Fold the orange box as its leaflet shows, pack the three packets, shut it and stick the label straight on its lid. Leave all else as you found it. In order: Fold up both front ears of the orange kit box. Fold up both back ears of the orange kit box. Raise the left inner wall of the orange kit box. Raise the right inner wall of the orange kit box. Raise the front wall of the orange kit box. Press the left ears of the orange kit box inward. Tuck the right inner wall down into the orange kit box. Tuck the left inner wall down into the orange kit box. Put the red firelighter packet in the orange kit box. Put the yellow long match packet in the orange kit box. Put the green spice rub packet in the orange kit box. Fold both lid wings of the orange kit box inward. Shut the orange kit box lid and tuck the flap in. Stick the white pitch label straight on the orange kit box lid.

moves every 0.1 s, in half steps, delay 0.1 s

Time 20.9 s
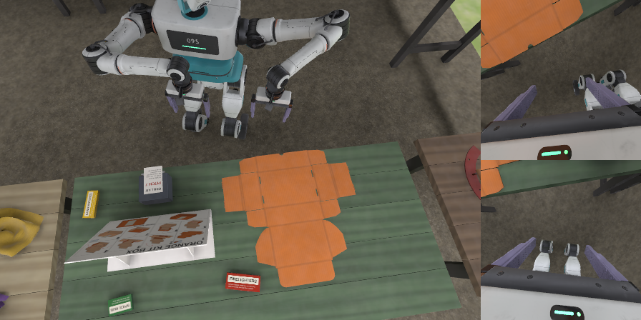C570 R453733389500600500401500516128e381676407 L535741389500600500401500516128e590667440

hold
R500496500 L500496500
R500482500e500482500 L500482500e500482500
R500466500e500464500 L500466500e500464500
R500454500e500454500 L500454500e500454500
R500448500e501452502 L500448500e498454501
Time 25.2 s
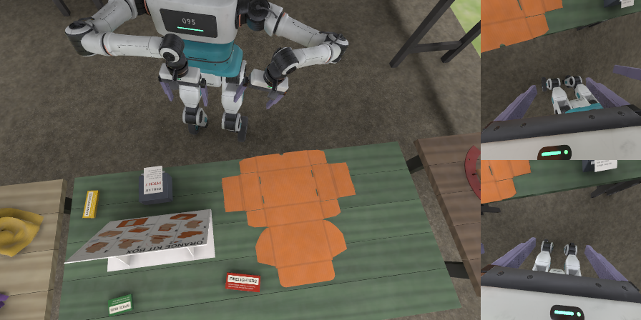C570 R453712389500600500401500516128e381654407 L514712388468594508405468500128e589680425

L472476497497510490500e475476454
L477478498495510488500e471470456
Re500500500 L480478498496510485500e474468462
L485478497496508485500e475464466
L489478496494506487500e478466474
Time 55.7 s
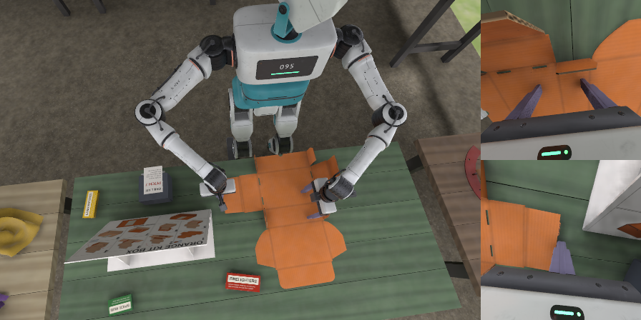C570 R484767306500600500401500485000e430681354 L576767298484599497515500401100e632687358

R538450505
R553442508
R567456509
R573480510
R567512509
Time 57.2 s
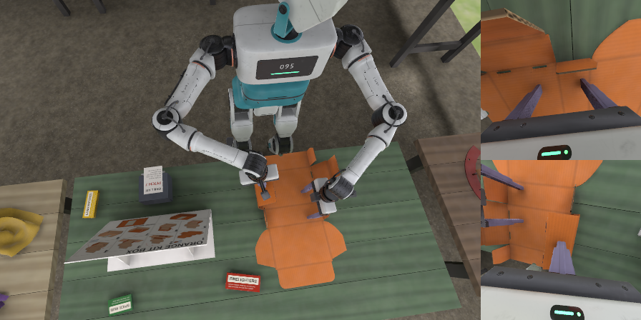C570 R530743313522598503404522486000e448677343 L576767298484599497515500401100e631687358

R560528507503500485500
R532520504502500490500
R506506501
R469484494499500506500
R436464488498500517500
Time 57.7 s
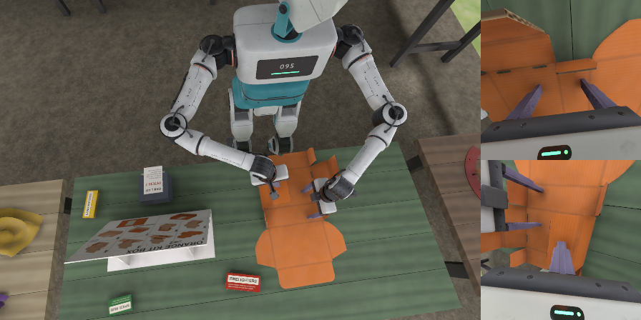C570 R543748315534594505407534486000e452681342 L576767298484599497515500401100e631687358

R411458483498500523500
R397462482496500527500
R391476481496500529500
R395482480497500528500
R416456484496500524500
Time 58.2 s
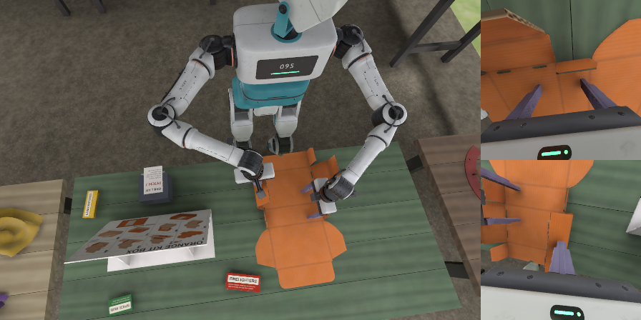C570 R520738311514599502402514486000e444672345 L576767298484599497515500401100e631687358

R443428487497500521500e497452505
R474446493e506460501
R492482496e504486499
hold
hold
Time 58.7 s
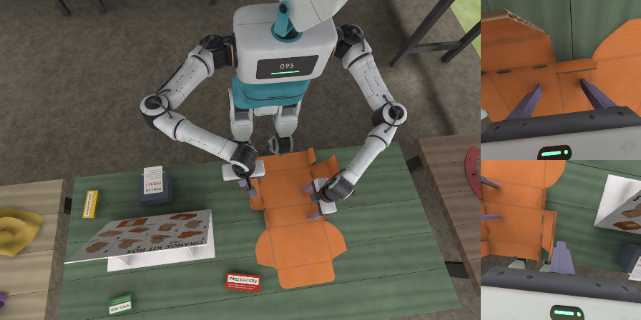C570 R507727309500600500401500485000e442665347 L576767298484599497515500401100e631687358

hold
hold
R500504497
R502504496
hold
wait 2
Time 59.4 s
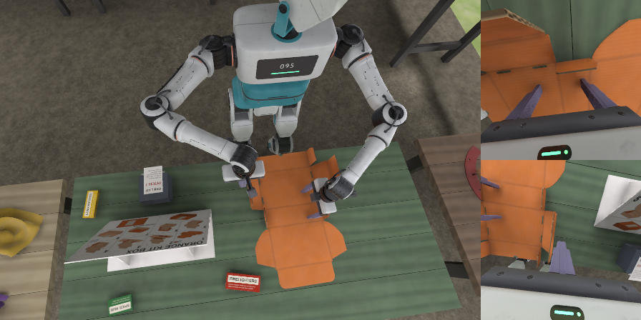C570 R507727309500600500401500486000e442665347 L576767298484599497515500401100e631687358

R509502545500534500540
R520504593500568500540
R522504611500580500540
R525504609501580502540
R538510596502580499540e512484495
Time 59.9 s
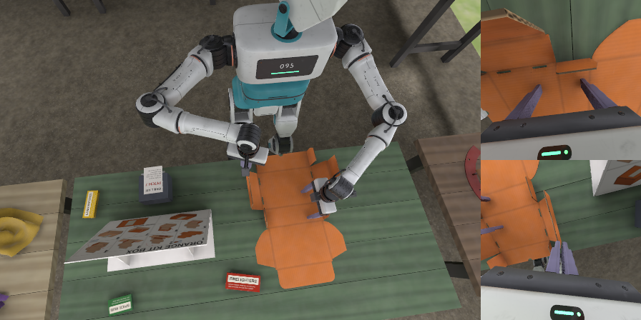C570 R511728328500600499405500532016e439664349 L576767298484599497515500401100e631687358

R556518581500578497533
R578526560500572497500
R596534540497568497500
R602538532497568497500
R604538531496566495500
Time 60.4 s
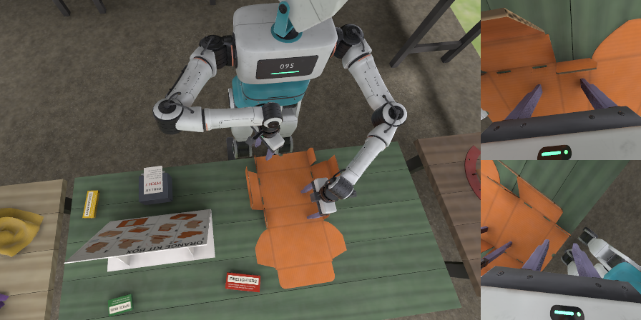C570 R530734345500600497447503585060e452662342 L576767298484599497515500401100e631687358

R601542528496558495500
R597550523497546497500
R590566514500526497500
R579578505500510497500
R548594499e552546501
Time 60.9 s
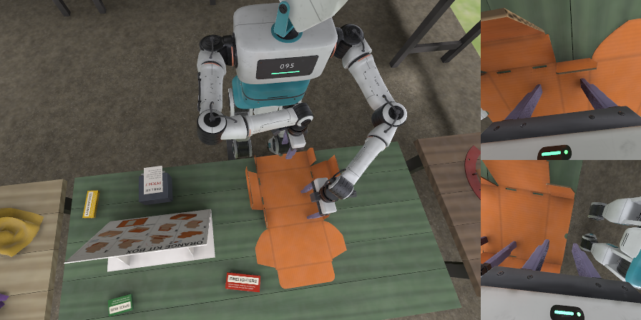C570 R556748352500600495485505599060e482668336 L576767298484599497515500401100e631687358

R520602496
R503580495
R499546496
R500520497
R499506498
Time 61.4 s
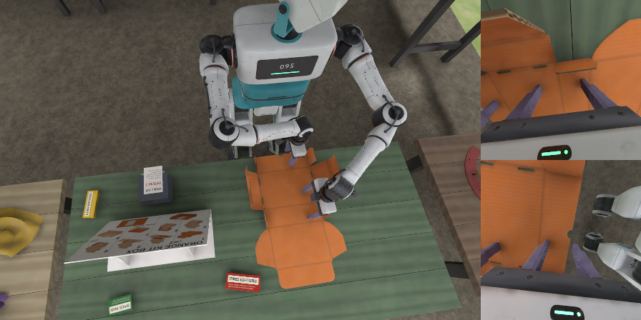C570 R561768352501600494485506599060e491679337 L576767298484599497515500401100e631687358

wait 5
R499500498
hold
hold
hold
R502502483 L497518505
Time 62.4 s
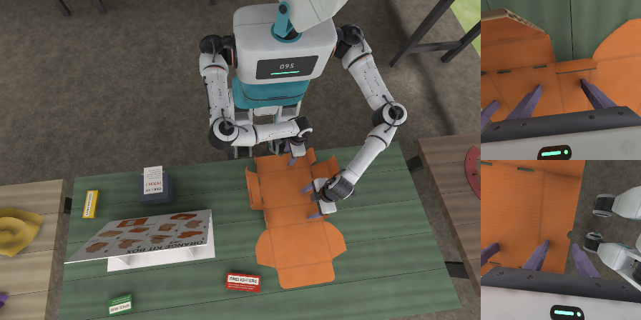C570 R561767352501600494485506599060e490679337 L576767298484599497515500401100e631687358

R504502471 L495518507
R505500478
R504498486
R503490487
R503478487
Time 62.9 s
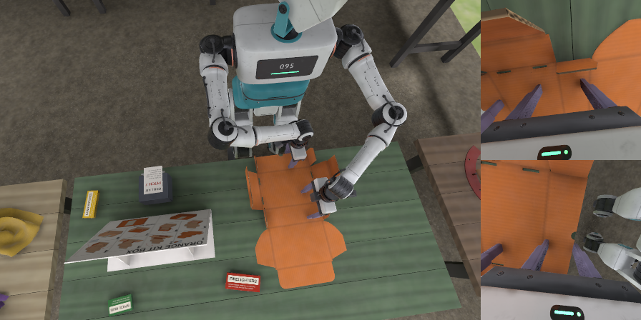C570 R561767349500600496485504599062e490679337 L576767298484599497515500401099e632687358

R504466483
R505458478496500498500
R507456471
R507468471
R502516499490502498500
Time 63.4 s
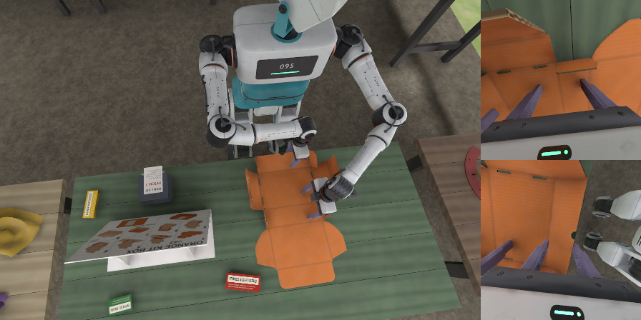C570 R561758347500600496485504599062e489675336 L576767298484599497515500401099e632687358

R497560528483502496500
R498554520
R502520499494500499500
R502492483
R502474477500500497500
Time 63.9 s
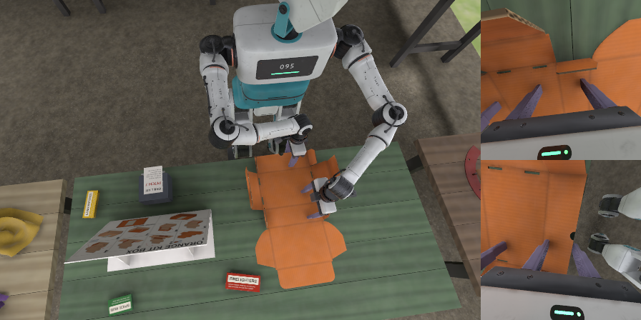C570 R561766349502599488485512598060e491678337 L576767298484599497515500401099e632687358

R504456468503500482500
R506446454505500465500
R508452444505500447500
R508464441507502437500
R505478447509502436500
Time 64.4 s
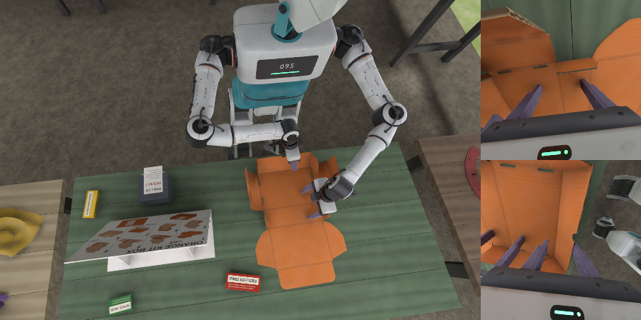C570 R562755341531595493488511599061e472676336 L576767298483599497515500401099e632687358

R503490456508500441500
R499514477509498464500e436538529
R499540496510494490500
R502554509511492501500
R500554513511492501500
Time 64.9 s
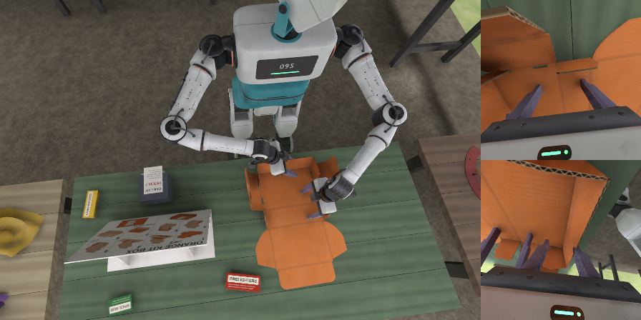C570 R563758336560580504488504599061e449687344 L576767298483599497515500401099e632687358

R499536506
R499516498503498500500
hold
hold
R500502497500500500460
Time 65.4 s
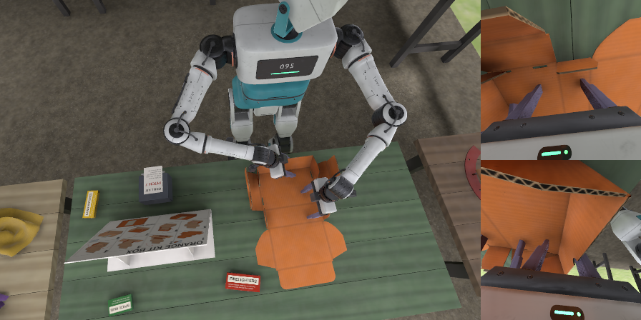C570 R563763337560580509485500599061e451692344 L576767298483599497515500401099e632687358

R500502497500500500460
R500502497500500500460
hold
R502502496500500500460
R502502496500500500466
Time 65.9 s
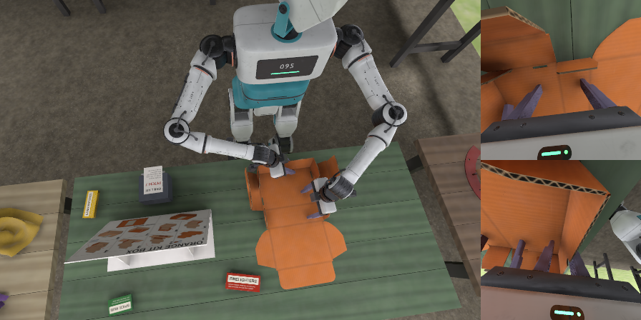C570 R563763337560580509486500599023e451691344 L576767298483599497515500401099e632687358

R500502497
hold
L499510506
L513470503
L526422497499500498500
L532390479500500487500
